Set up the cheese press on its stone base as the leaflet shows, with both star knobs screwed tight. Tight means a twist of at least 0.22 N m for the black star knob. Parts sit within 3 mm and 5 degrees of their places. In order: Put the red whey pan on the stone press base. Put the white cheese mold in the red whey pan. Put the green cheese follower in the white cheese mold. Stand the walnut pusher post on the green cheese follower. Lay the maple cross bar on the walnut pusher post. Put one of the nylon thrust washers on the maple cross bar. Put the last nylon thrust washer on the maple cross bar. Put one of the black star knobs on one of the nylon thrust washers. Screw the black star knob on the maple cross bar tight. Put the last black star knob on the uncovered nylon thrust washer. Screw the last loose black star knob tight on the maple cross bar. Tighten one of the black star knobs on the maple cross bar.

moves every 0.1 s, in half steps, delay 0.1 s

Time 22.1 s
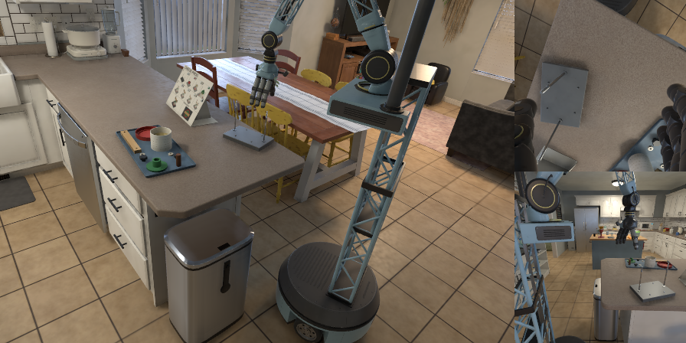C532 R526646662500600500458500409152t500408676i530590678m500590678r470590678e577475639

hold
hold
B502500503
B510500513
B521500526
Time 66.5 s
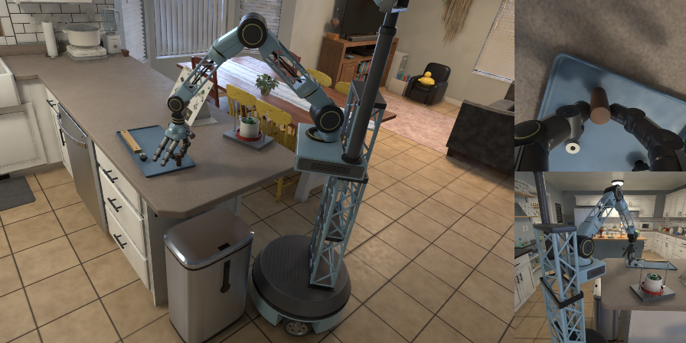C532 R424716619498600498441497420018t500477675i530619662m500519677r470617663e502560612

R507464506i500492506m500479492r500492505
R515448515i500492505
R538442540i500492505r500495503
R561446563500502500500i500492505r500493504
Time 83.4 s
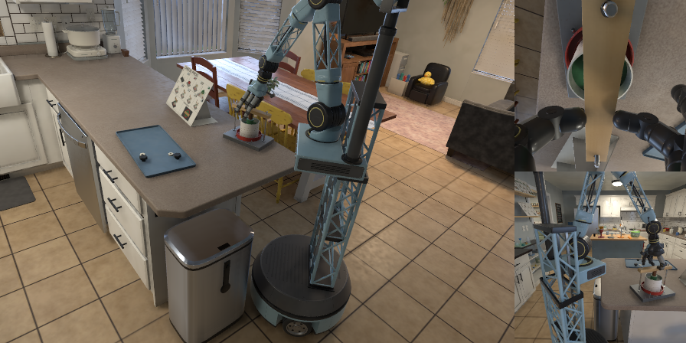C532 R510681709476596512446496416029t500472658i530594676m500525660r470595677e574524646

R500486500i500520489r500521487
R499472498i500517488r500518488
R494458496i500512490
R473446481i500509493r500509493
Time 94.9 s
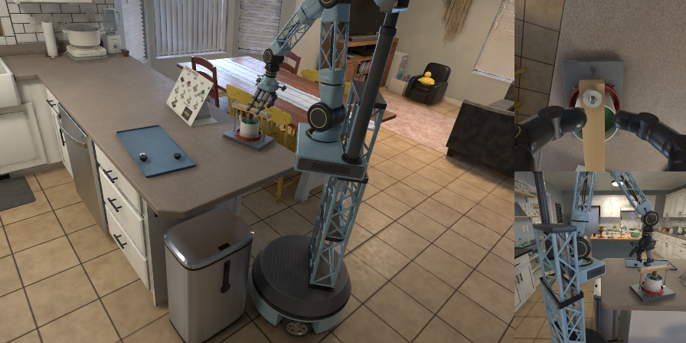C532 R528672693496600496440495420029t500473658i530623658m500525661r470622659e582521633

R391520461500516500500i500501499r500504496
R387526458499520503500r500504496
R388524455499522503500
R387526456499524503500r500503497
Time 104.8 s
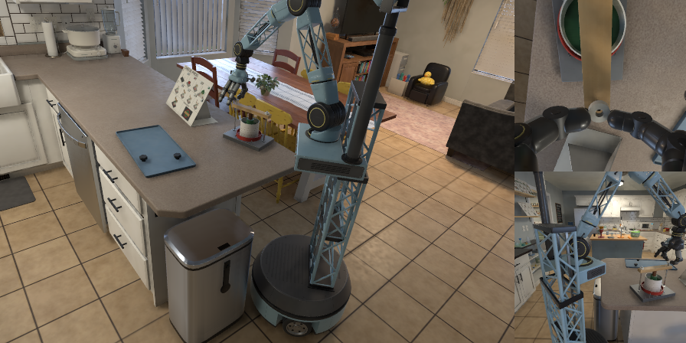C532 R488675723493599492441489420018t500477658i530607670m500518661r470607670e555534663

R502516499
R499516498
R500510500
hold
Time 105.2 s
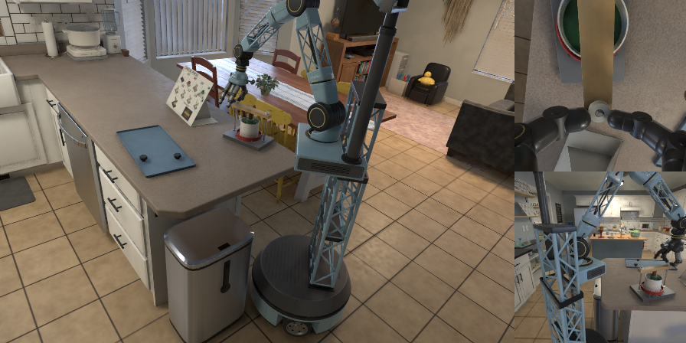C532 R488678723493599492441489420018t500477658i530607670m500518661r470607670e554535665

hold
hold
Rt500502499i500501499m500496498r500501499
Rt500498504i500503498m500504506r500503498
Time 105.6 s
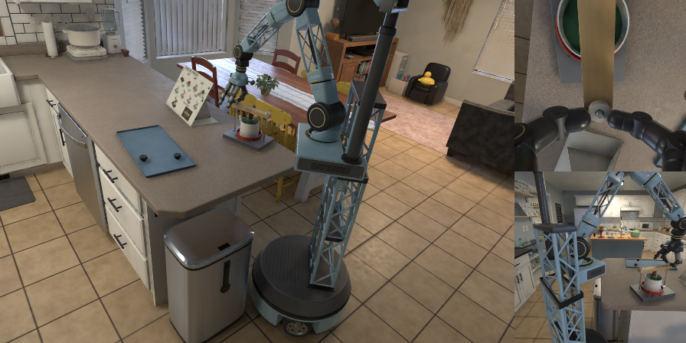C532 R488679723493599492441489420018t500477658i530607670m500518661r470607670e554535665

Rt500474519i500509494m500527518r500509494
Rt500447521i500514490m500549519r500514490
Rt500442513i500514489m500559510r500514489
Rt500453501i500510492
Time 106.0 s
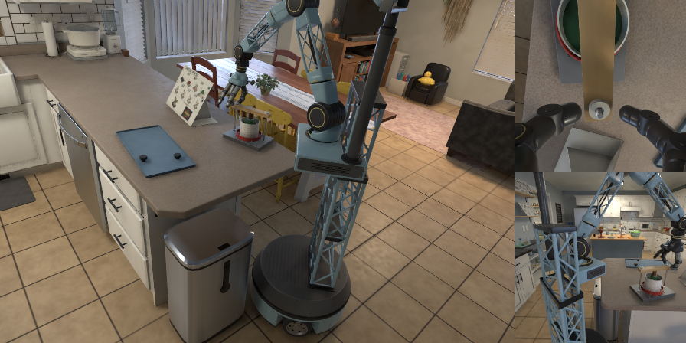C532 R488679723493599492441489420064t500456676i530615665m500543678r470615665e554535665

Rt500475497m500521498
Rt500487497m500512498r500502498
Rt500495498
hold
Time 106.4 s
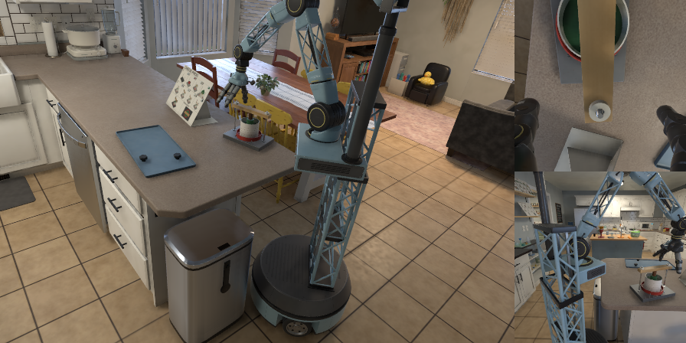C532 R488679723493599492441489420152t500410677i530625657m500586679r470624657e554535665

Rt500500499m500499499
R500494500t500504499m500495499
R500486500t500507500m500492500
R499468498t500510500m500491500
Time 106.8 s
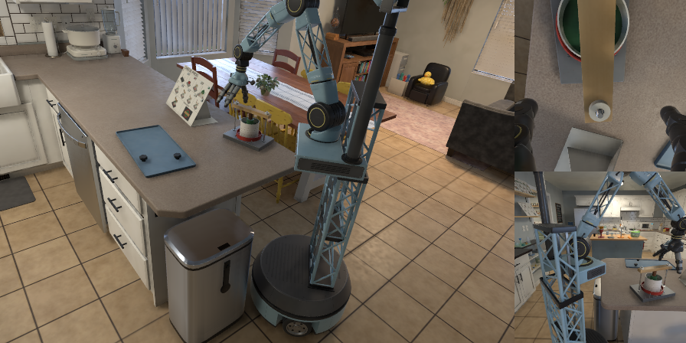C532 R488678723493599492441489420152t500410676i530625657m500587678r470624657e554535665

R497450493t500510500m500490500
R484430476500498500500t500509500m500489500
R466424455499496498500t500507499m500489499
R443452431501490497500t500506500m500489500
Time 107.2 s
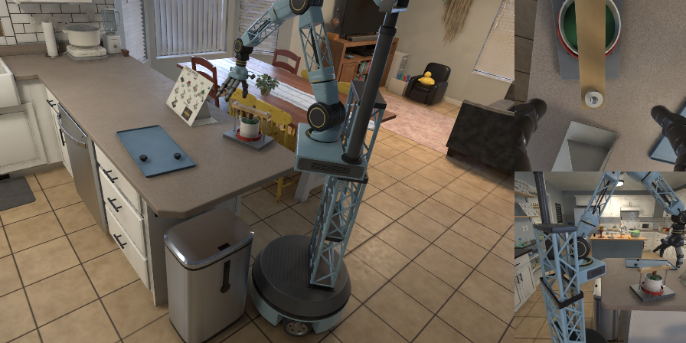C532 R486668721493599492442489420129t500422677i530625657m500574678r470624657e558532660

R428490411501486497500t500506500m500489500
R423522404501484497500t500507500m500489500
R425540403504484498500t500508499m500489500
R426548405504482498500t500509499m500489500
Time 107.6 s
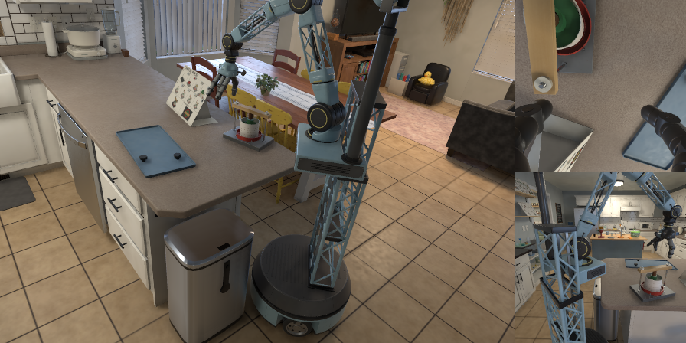C532 R472664704495600493449491414109t500429676i530625657m500561678r470625657e554531653

R426548405502482499500t500509499m500489500
R427546407502482499500t500509500m500489500
R429548406502482499500t500509500m500489500
R426548405503482501500t500510500m500488500
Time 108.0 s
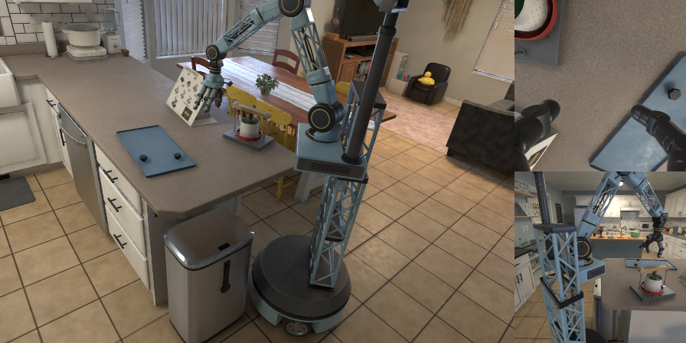C532 R458673686498600494459494409088t500437676i530625657m500549678r470625657e543535650

R427546407504482500500t500510500m500495500
R429546406504482500500t500509500m500495500e433532469
R429548406503482501500t500510500m500497500e432536466
R429550406503482501500t500511500
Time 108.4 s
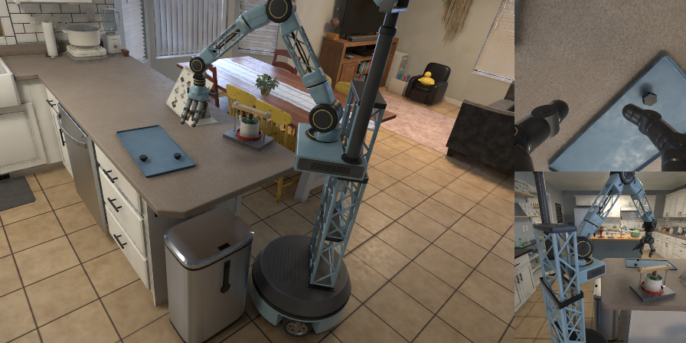C532 R440684663500600497474497404066t500449676i530625657m500538678r470625657e528542646

R429552408503482501500t500502500
R435564417503486501500t500502500i500498501m500494499r500498502
R444580428503490501500t500501500i500499500m500499500r500501500
R462588451501494502500t500505500i500501499m500501500
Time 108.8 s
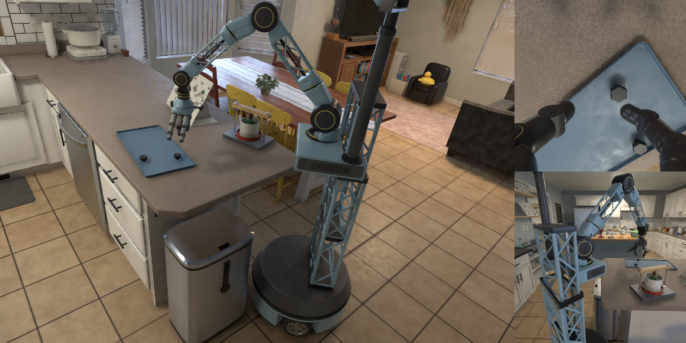C532 R425697643501600499486500401056t500456676i530624657m500535678r470624657e513552638

R481582475
R493558494t500505500
R500532500t500502499i500498501m500496499r500498501
R502514499t500501500i500499501m500501500r500499501
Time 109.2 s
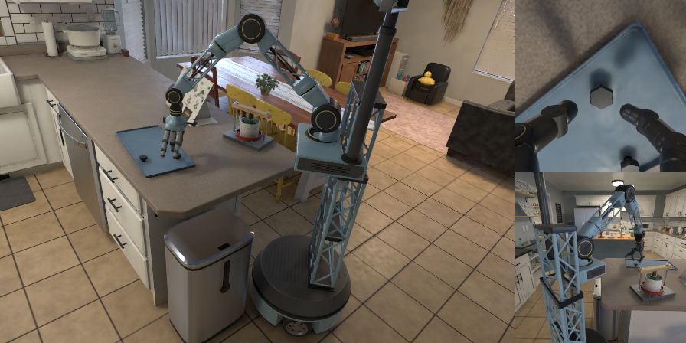C532 R419714636501600500489500401052t500460676i530625656m500535678r470625656e502563636

Rt500501500m500501500
hold
Rt500501500
R501500502
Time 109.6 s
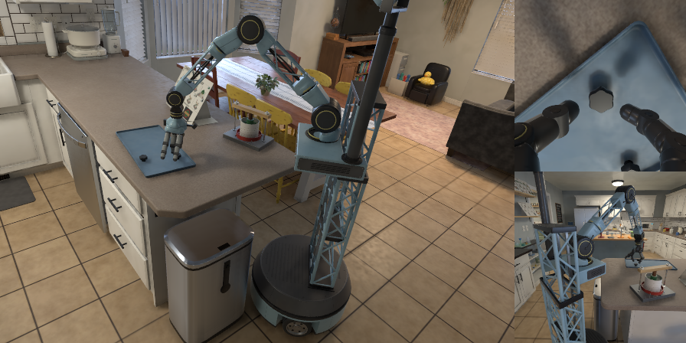C532 R420715636500600500489500401050t500462676i530625657m500535678r470625657e501564636

R498512501
R496524500
R496534500
R499534498
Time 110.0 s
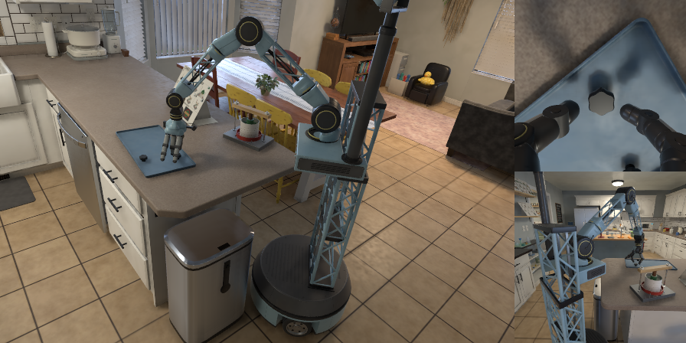C532 R419719636500600500489500401050t500462676i530625657m500535678r470624657e500565636

R502526499
R500514500
R500508500
R500502500
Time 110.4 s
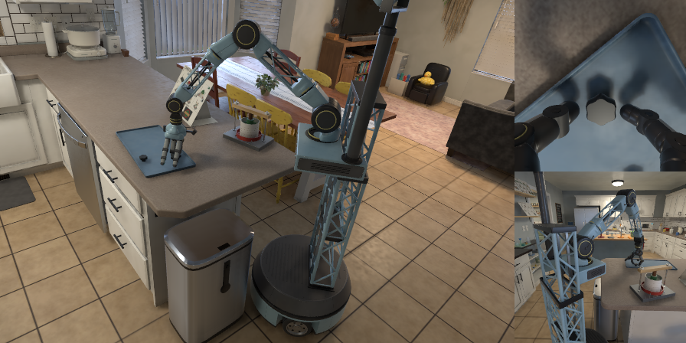C532 R419724636500600500489500401050t500462676i530625657m500535678r470624657e497569636

hold
hold
Rt500501500m500499500
Rt500505500m500495500
Rt500508500m500492500
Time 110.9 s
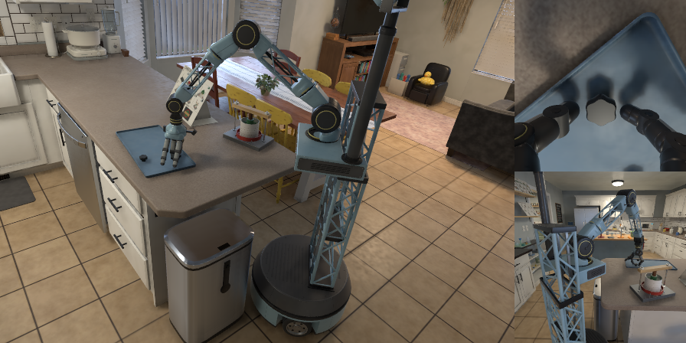C532 R419724636500600500489500401049t500462676i530625657m500535678r470624657e497569636

Rt500511500m500490500
Rt500502500m500497500
Rt500506499i500497503m500491498r500498502
Rt500510497i500493506m500484495r500494505
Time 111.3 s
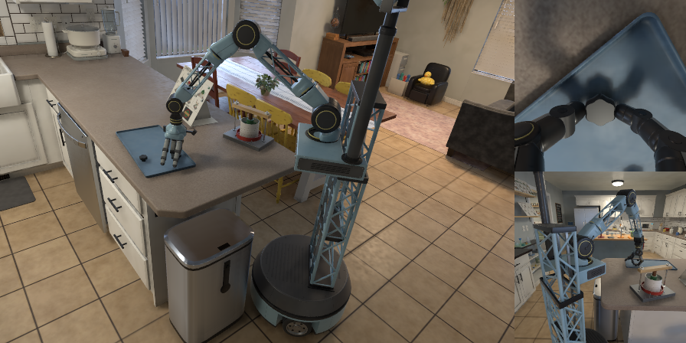C532 R419724636500600500489500401035t500469676i530624657m500528678r470624657e497569636

Rt500513496i500493506m500481493r500492507
Ri500492506m500482494r500492506
R500494500t500514496i500492506m500481494r500492506
R500484500i500492506r500492506
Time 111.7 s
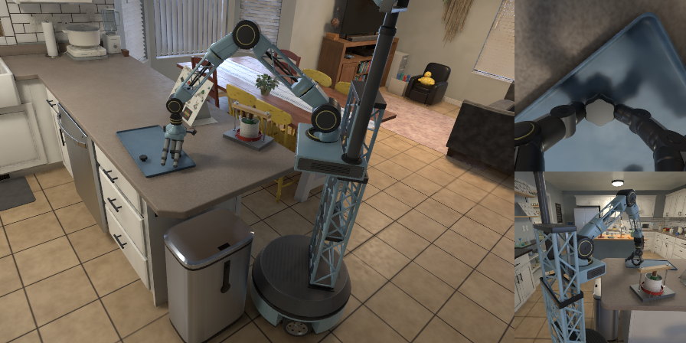C532 R419724636500600500489500401031t500471675i530616664m500525677r470616665e497569636

R503462501i500492505r500492505
R510442504500498500500t500513496i500492505r500492505
R528422516
R550412527500496500500i500493504m500480493r500494503
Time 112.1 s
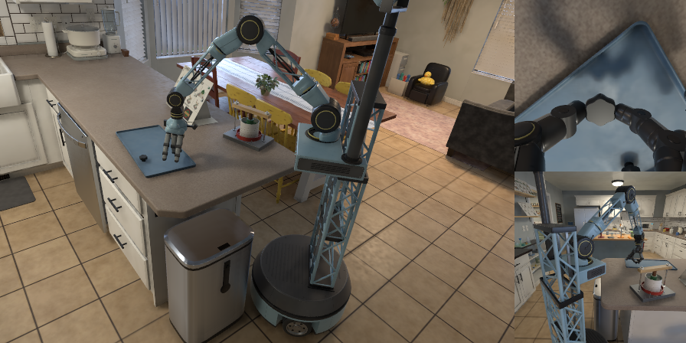C532 R421714636500600500490500401031t500472675i530606671m500526678r470606671e501564636

R573420541499494498500
R592436549501492497500r500495503
R600450554501490497500i500497501r500495503
R603454555499488498500
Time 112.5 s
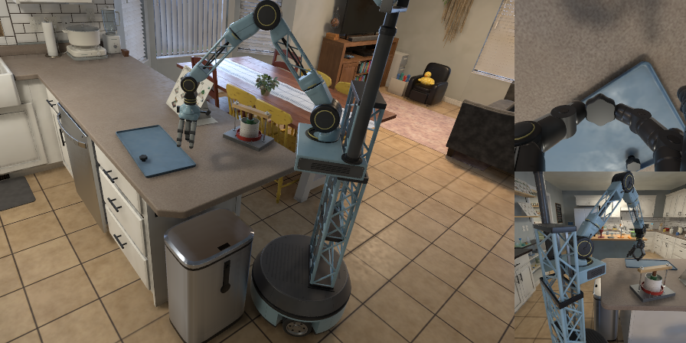C532 R435700644499600500494500400031t500472675i530601674m500526678r470601674e517549640

R604456557499488498500i500497501r500498501e584446515
R604458557499488498500i500496502e586450508
R605458554501488497500
R605458556501488497500
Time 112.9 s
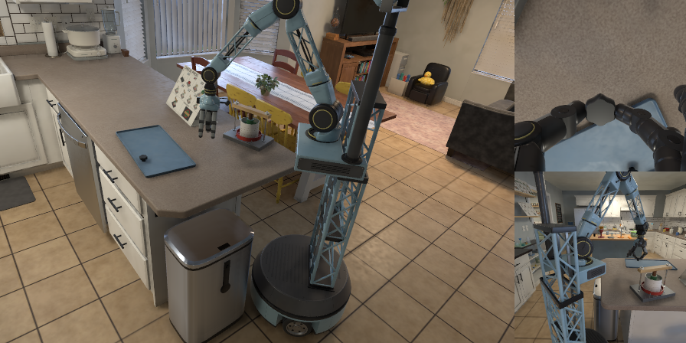C532 R460689657499600500504500400031t500472675i530596676m500526678r470598676e536536643

R604458557499490498500
R604458557499490498500
R605456556501488497500
R605456556501488497500
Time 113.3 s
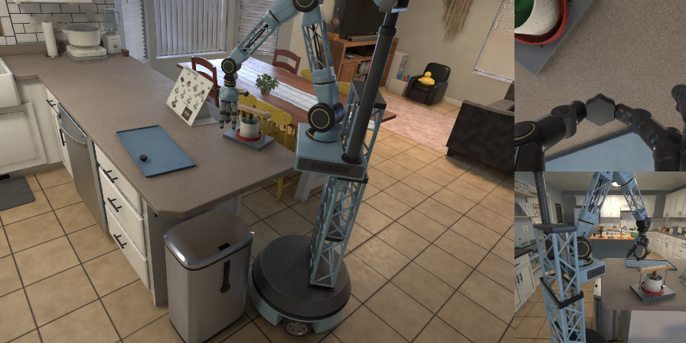C532 R482680669499600500513500401031t500472675i530595677m500526678r470598676e556528643

R605458556500490496500
R604458557500490496500
R604458557499488498500
R605456556499488498500
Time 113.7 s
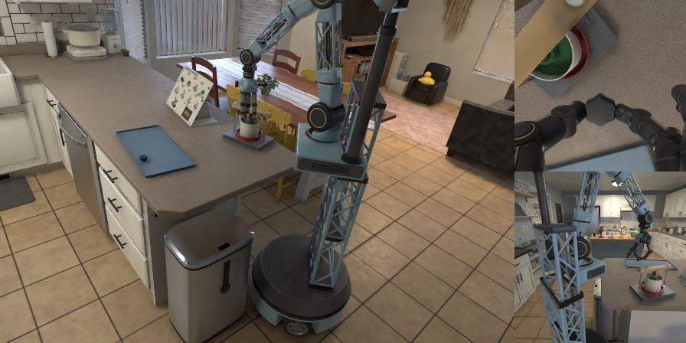C532 R505670681499600500521500402031t500472675i530595677m500526678r470598676e574522636

R605458556501492497500
R598466554501494497500
R580494542501496497500
R556520531
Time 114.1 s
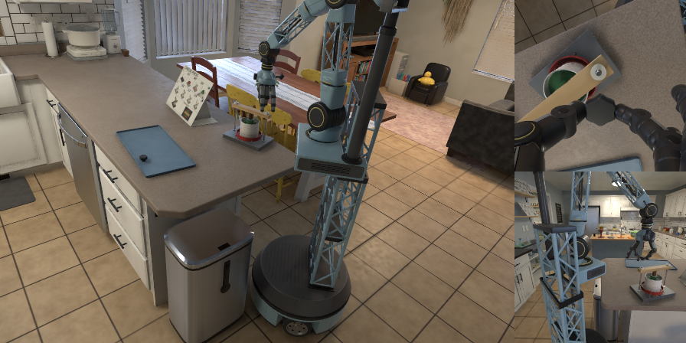C532 R527662692499600500528500404031t500472675i530595677m500526678r470598676e587520627

R529528518
R509520507
R500510500
hold
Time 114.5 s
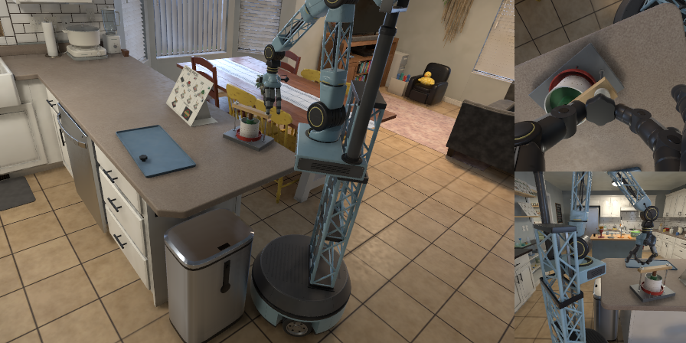C532 R532667695500600500528500404031t500472675i530595677m500526678r470598676e587520629

R500500500
hold
hold
R499504498
